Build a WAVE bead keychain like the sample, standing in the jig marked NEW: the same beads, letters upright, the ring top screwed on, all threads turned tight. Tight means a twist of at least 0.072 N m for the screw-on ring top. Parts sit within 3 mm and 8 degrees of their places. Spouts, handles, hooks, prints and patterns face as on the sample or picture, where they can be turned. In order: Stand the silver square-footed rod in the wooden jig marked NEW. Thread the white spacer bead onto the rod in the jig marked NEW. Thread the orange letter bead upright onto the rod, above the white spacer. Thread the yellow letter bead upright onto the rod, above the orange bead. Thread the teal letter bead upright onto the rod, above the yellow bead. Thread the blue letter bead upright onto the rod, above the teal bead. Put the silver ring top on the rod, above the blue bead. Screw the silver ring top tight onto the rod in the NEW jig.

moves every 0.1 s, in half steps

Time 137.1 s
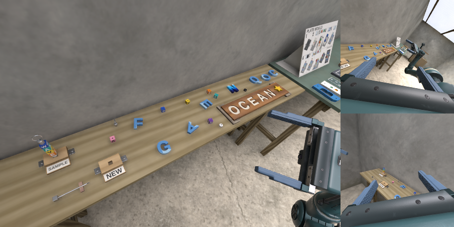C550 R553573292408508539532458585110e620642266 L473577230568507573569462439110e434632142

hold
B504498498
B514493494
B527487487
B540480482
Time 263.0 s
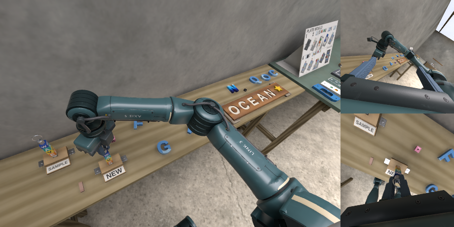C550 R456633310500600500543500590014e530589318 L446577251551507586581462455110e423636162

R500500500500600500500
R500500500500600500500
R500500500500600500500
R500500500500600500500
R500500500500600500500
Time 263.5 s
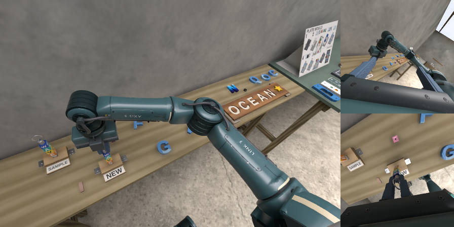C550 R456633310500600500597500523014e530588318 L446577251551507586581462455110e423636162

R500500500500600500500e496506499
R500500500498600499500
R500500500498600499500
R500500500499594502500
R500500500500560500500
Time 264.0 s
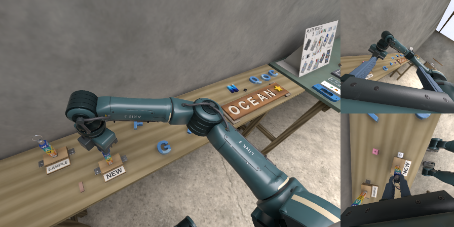C550 R456633310500600500585500447014e530589318 L446577251551507586581462455110e423636162

R500500500500524500500
hold
hold
R500500500500500500521
hold
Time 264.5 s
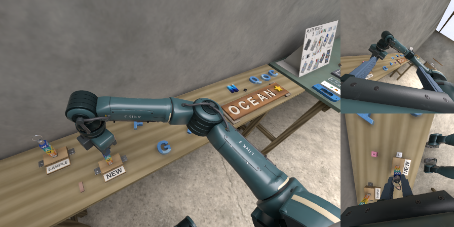C550 R456633310500600500579500439024e530589317 L446577251551507586581462455110e423636162

hold
hold
R500500500500492500500
R500500500500456500500
R500500500500414500500
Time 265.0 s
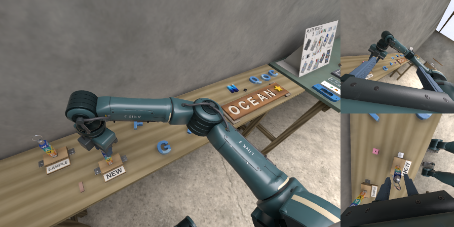C550 R456633310500600500590500456035e530589317 L446577251551507586581462455110e423636162

R500500500500390500500
R500500500500386500500
R500500500500386500500
R500500500502386501500
R500500500502386501500
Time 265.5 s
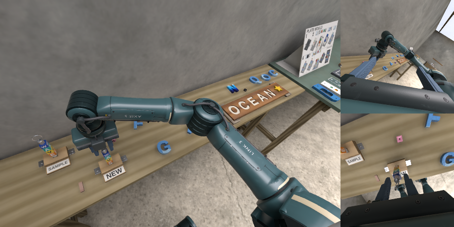C550 R456633310500600500585500553035e530589318 L446577251551507586581462455110e423636162

R500500500502386499500
R500500500501386498500
R500500500500386500500
R500500500500386500500
R500500500502386501500
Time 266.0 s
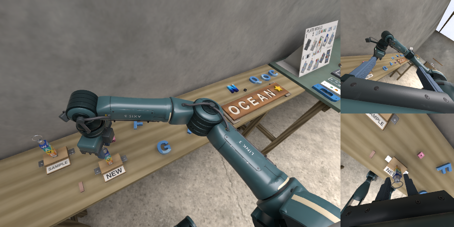C550 R456633310500600500510500600035e530589318 L446577251551507586581462455110e423636162

R500500500502386501500
R499500502500386500500
R500500500500386500500
R500500500502386501500
R500500500502386501500
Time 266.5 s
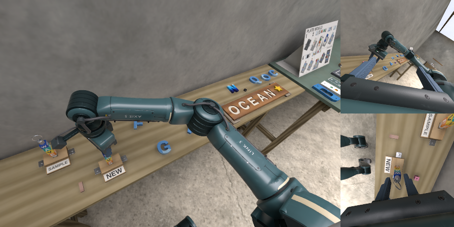C550 R456633310499600500415499552035e530589318 L446577251551507586581462455110e423636162

R500500500501394498500
R500500500501432498500
R500500500500472500500
hold
R500500500500500500465
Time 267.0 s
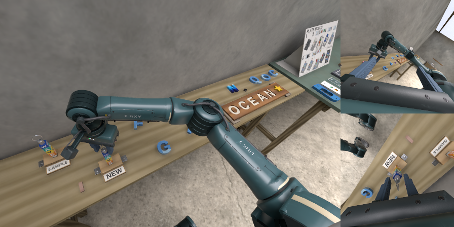C550 R456633310500600500401500513034e530589318 L446577251551507586581462455110e423636162

hold
hold
hold
hold
hold
R500500500500506500500
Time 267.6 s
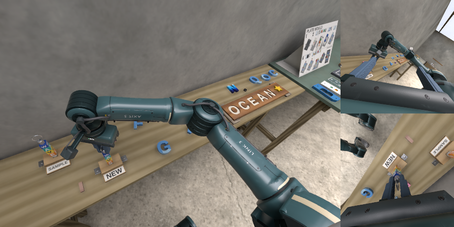C550 R456633310500600500401500514014e530589317 L446577251551507586581462455110e423636162

R500500500500536500500
R500500500500570500500
R500500500500588500500
R500500500499586502500
R500500500499570502500
